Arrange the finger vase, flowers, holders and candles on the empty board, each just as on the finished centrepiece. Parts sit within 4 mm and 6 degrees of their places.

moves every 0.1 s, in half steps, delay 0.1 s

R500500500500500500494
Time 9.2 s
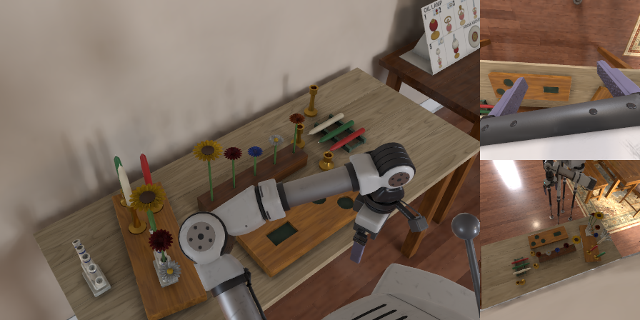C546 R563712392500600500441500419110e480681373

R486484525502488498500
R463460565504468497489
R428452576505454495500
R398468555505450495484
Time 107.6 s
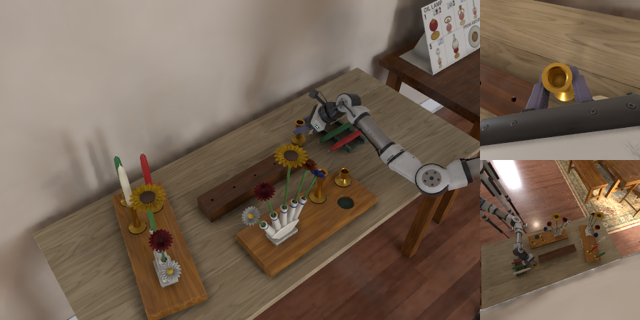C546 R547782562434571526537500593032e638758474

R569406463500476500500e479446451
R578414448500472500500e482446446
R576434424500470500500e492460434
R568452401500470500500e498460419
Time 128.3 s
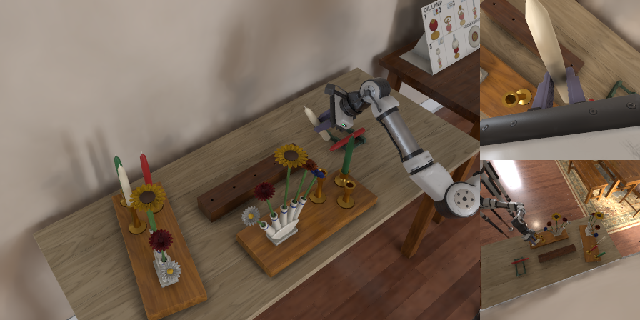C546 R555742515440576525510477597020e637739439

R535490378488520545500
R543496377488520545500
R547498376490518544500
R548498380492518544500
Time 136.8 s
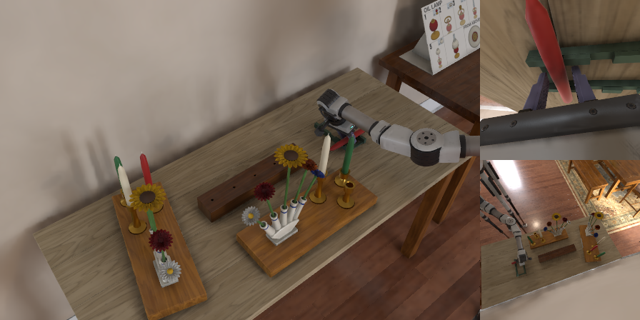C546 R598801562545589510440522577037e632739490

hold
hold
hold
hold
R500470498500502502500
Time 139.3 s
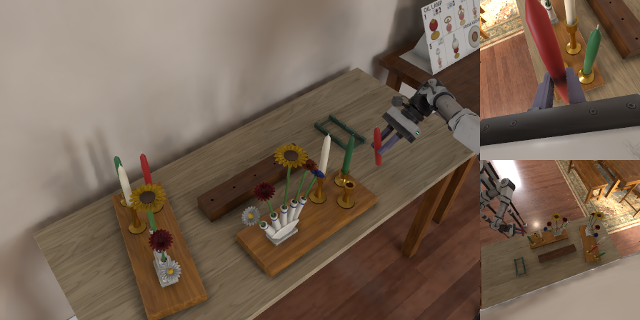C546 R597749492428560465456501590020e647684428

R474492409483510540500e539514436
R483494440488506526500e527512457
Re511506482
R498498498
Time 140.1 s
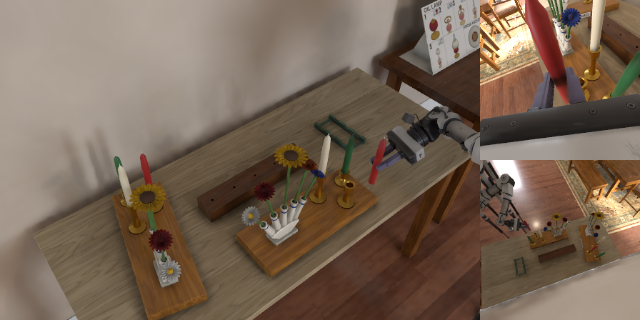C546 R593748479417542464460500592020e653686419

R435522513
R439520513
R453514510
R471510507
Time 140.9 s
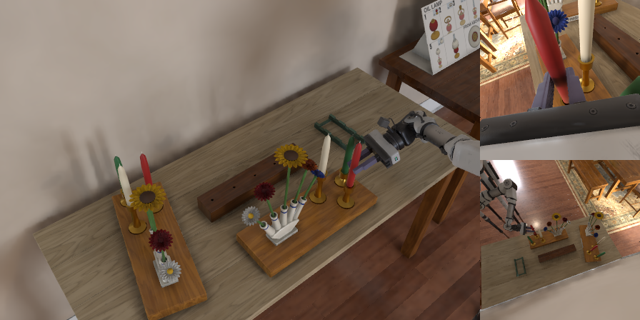C546 R578755483417542464460500592020e646692424

R500526500
R500526500
R500518500
hold
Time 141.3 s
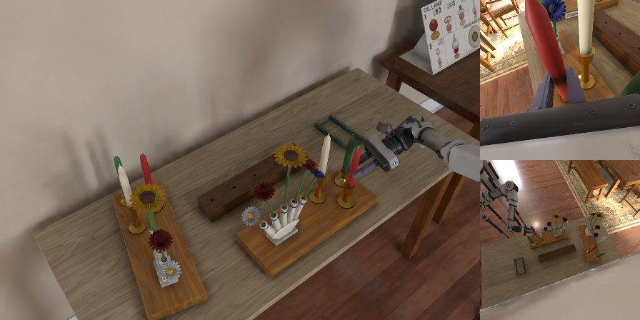C546 R578760483417542464460500592020e645696424

hold
R500500500498498500520
hold
hold
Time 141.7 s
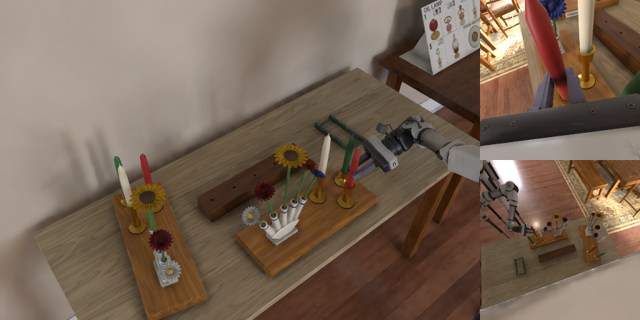C546 R578760483417542463460501592020e645696425

hold
hold
hold
R502498502
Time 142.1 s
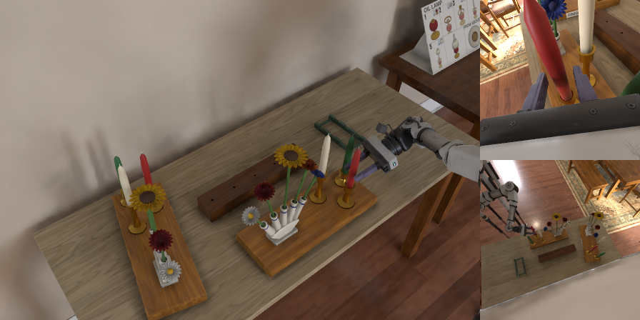C546 R578760483417542463460501592040e644696425

R522482508e503484504
R542464517500500502503e503474508
R557454522
R559452524500500500523
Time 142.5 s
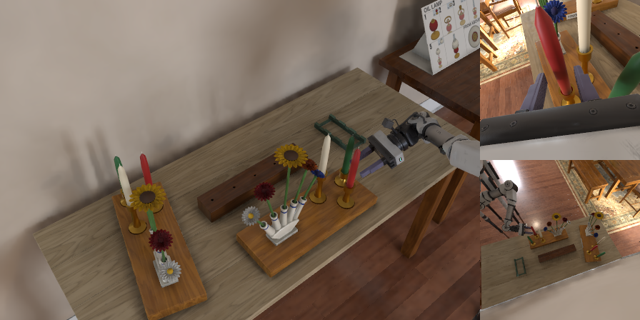C546 R584756485417541463460501592043e645694426

R561450526
R564446527500500500533
R566444529
R562446528
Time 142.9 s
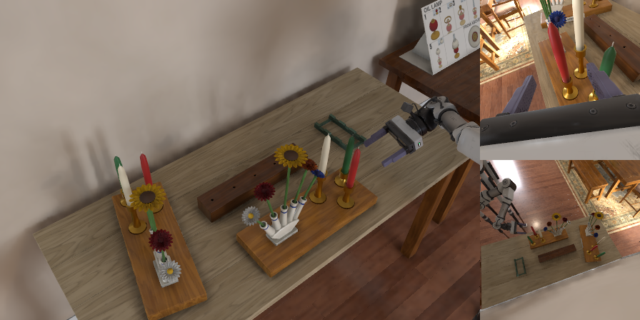C546 R597745490417541464460500592088e645689427

R540466517
hold
R500500500
hold
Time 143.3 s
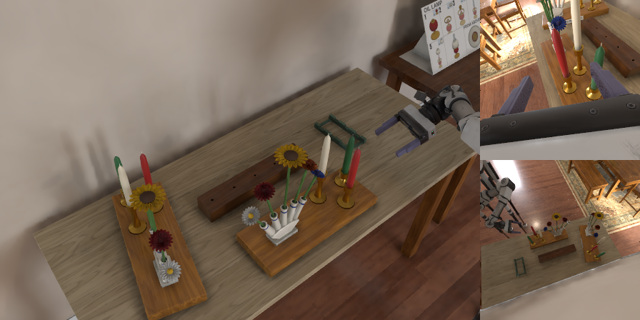C546 R603739493417541463460500592090e645686430

R500500500
hold
hold
hold
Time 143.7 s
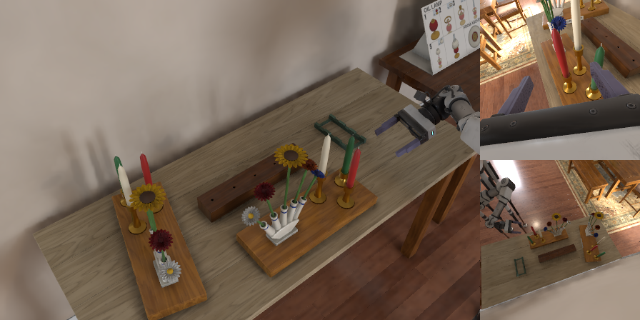C546 R603739493417541463460500592090e645686430

hold
hold
hold
hold
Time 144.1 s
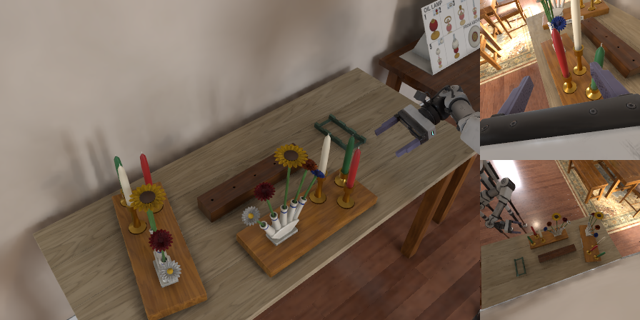C546 R603739493417541463460500592090e645686430

done
